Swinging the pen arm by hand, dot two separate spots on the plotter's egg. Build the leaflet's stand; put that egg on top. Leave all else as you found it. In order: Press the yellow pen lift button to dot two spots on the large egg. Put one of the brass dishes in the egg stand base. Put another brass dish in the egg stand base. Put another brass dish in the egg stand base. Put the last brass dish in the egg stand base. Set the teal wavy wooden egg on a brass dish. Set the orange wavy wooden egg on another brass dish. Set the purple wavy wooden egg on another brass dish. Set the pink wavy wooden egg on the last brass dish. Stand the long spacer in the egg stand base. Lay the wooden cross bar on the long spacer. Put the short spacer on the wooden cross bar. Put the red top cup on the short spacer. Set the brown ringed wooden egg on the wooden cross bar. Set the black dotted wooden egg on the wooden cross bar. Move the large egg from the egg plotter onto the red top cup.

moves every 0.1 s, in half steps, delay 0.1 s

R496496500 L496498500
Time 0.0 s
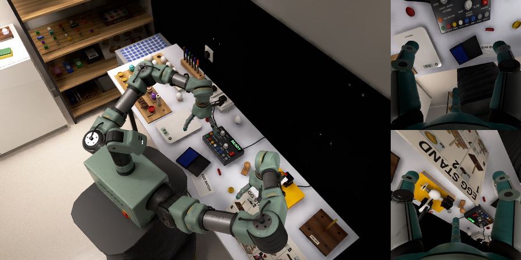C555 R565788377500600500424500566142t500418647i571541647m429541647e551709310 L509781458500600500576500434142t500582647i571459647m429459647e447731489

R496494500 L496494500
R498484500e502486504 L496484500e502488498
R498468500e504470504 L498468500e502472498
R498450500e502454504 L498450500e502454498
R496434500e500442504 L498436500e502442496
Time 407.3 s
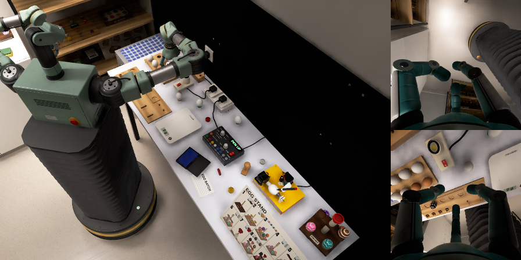C555 R469786559500600500466500406049t500467646i528517646m472517646e500720495 L307773572500600500598500482010t500500647i516490609m484490608e245715537

hold
R484506506
R467516514
R441530524
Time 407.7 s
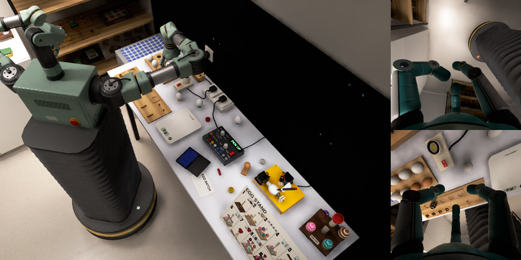C555 R469786559500600500466500406049t500467646i528517646m472517646e500720496 L307773572500600500598500482010t500500647i516490609m484490608e245715538

R416544535
R391558546
R374566557
R364574561
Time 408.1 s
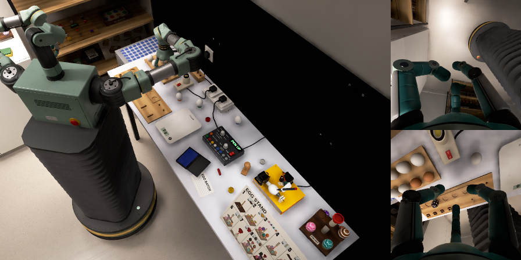C555 R458792564500600500466500406049t500467646i528517646m472517646e496723505 L307773572500600500598500482010t500500647i516490609m484490608e245715537

R358576563
R356576562
R359576562
R370570555
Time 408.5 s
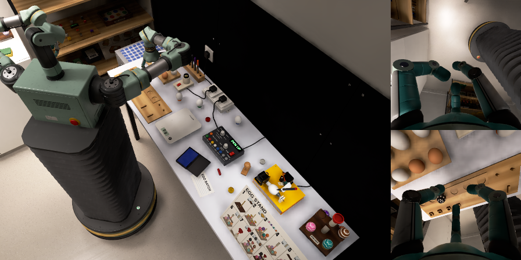C555 R437804574500600500466500406049t500467646i528517646m472517646e482731521 L307773572500600500598500482010t500500647i516490609m484490608e245715537

R385566549
R416556535
R446548521
R473534508
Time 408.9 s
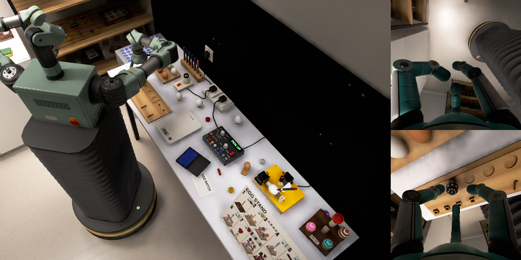C555 R418815582500600500466500406049t500467646i528517646m472517646e467739533 L307773572500600500598500482010t500500647i516490609m484490608e245715537

hold
hold
R500500500500502500500
hold
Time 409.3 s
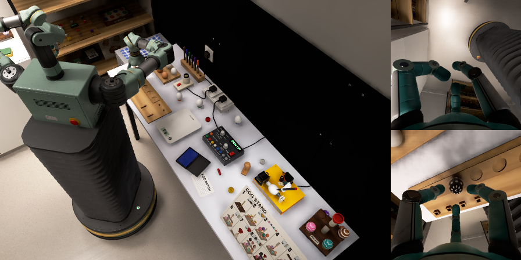C555 R415819583500600500466500406049t500467646i528517646m472517646e463742534 L307773572500600500598500482010t500500647i516490609m484490608e245715537

hold
hold
hold
hold
hold
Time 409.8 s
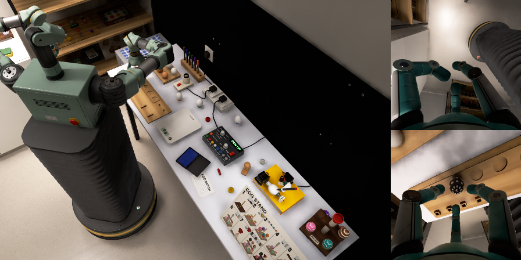C555 R415819583500600500466500406049t500467646i528517646m472517646e463742535 L307773572500600500598500482010t500500647i516490609m484490608e245715537

R504496496
hold
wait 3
R503512497
R503526495501498501500
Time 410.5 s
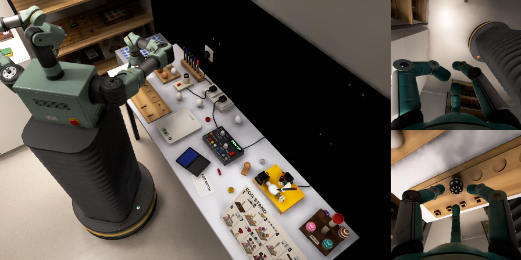C555 R415819583500600500466500406049t500467646i528517646m472517646e463742534 L307773572500600500598500482010t500500647i516490609m484490608e245715537

R503542495
R503550495
R503550497
R503544497
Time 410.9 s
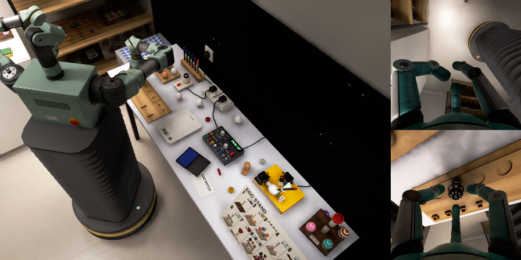C555 R416825583500600500466500406049t500467646i528517646m472517646e463745534 L307773572500600500598500482010t500500647i516490609m484490608e245715537

R502530496
R500516497
hold
hold
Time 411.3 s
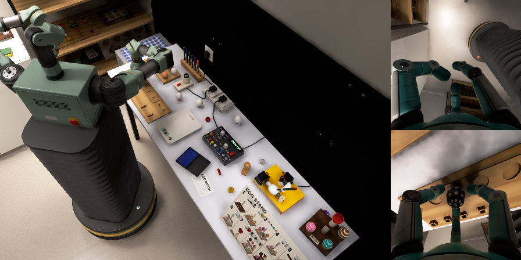C555 R416830583500600500466500406049t500467646i528517646m472517646e462749534 L307773572500600500598500482010t500500647i516490609m484490608e245715537

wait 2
Rt500504500i497498500m503498500
hold
Rt500504500i497498500m503498500
Rt500504500i497498500m503498500
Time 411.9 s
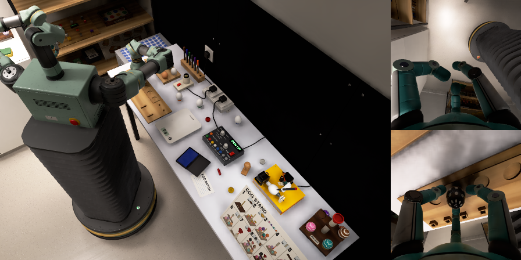C555 R416831583500600500466500406044t500471646i526515646m474515646e461749534 L307773572500600500598500482010t500500647i516490609m484490608e245715537

Rt500504500i497498500m503498500
Rt500504500i497498500m503498500
Rt500504500i497498500m503498500
Rt500499500i501500500m499500500
Rt500503499i496498499m504497499
Rt500506498i492495497m508495497
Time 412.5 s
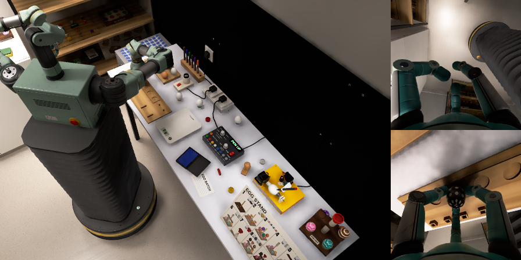C555 R416831583500600500466500406036t500474646i523513646m477513646e461749534 L307773572500600500598500482010t500500647i516490609m484490608e245715537

Rt500509496i489494495m511494495
Rt500508497i490494496
hold
R500496497
R500492497
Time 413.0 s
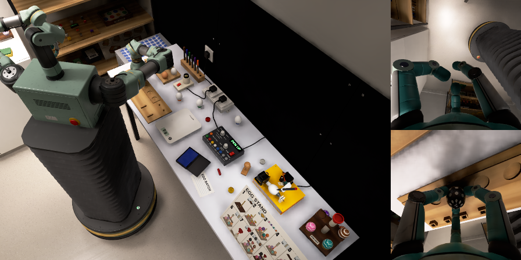C555 R416831583500600500466500406034t500475646i522512646m478513646e461749534 L307773572500600500598500482010t500500647i516490609m484490608e245715537

R500486497i490495496
R501476499
R503466497
R511446498
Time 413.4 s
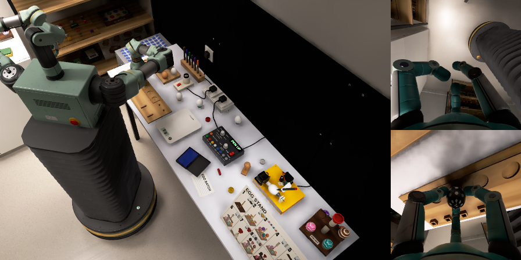C555 R416829583500600500466500406034t500475646i522512646m478513646e462748534 L307773572500600500598500482010t500500647i516490609m483490608e245715537

R526420496
R548394497
R571376495
R588366493
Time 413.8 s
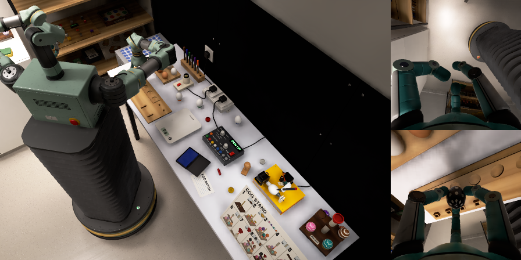C555 R420817583500600500466500406034t500475646i522512646m478513646e466742533 L307773572500600500598500482010t500500647i516490609m483490608e245715537

R597360494
R599358494
R599358494
R594366494
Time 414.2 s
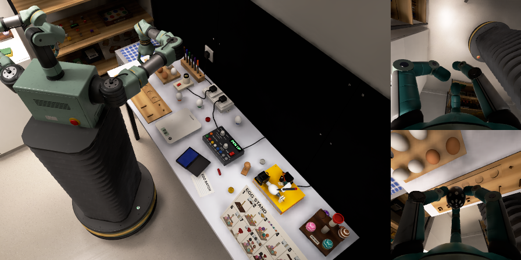C555 R434796583500600501466500406034t500475646i522512646m478513646e476728527 L307773572500600500598500482010t500500647i516490609m484490608e245715537

R585376493
R573396494
R555418496
R539444495
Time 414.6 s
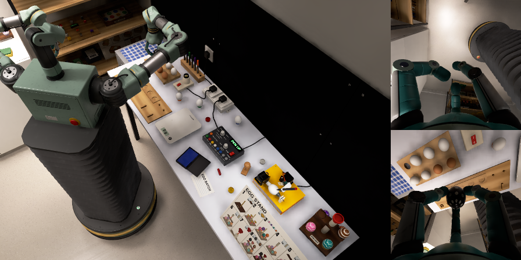C555 R447778582499600501466500406034t500475646i522512646m478513646e482716521 L307773572500600500598500482010t500500647i516490609m484490608e245715537

hold
hold
hold
R501496499
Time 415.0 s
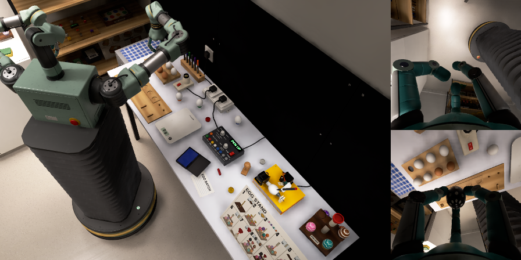C555 R450773582499600500466500406034t500475646i522512646m478513646e483712519 L307773572500600500598500482010t500500647i516490609m484490608e245715537

hold
hold
B499498499
B494493497
B488485494
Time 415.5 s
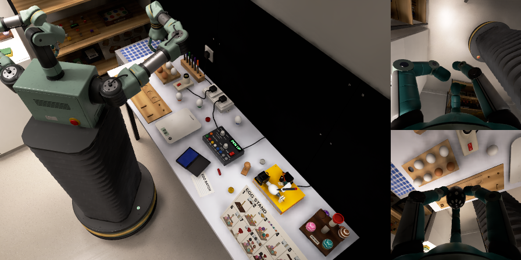C555 R451773582500600500466500406034t500475646i522512646m478513646e484712519 L307773572501600500598499482010t500500647i516490609m483490608e245715537

B481477491
B474470488
B468463486
B464457484
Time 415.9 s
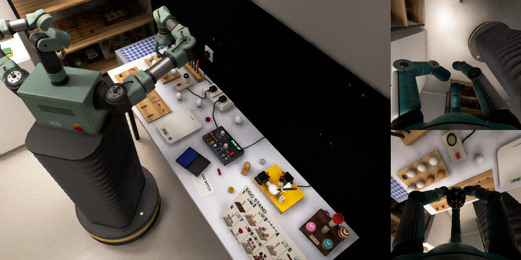C555 R463773569500600500463500407034t500475646i522512646m478513646e493712506 L319773563500600500598499479010t500500647i516490609m484490608e255715532

B460453482
B457450480
Rm509494497 B455447479
B454446478
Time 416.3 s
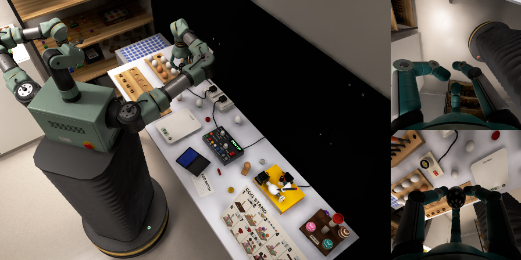C555 R486773543500600500459500409034t500475646i522512646m478513646e511712480 L342773545500600500597500474010t500500647i516490609m484490608e274715517

B454446479
B456448479
B458450480
B461454482
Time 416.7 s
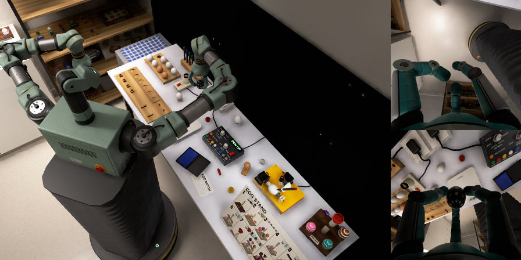C555 R510773512499600501453500412034t500475646i522513646m478513646e530712449 L366773522500600500595500468010t500500647i516490609m484490608e297715500

B465459484
B470466486
B476472489
B483479492
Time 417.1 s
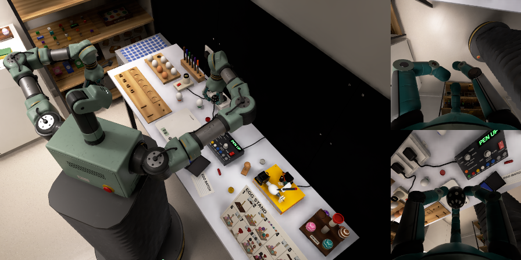C555 R526773488499600501449500414034t500475646i522513646m478513646e544712423 L383773505500600500593500464010t500500647i516490609m484490608e314715485

B490487495
B495494498
B497494498
B494487496
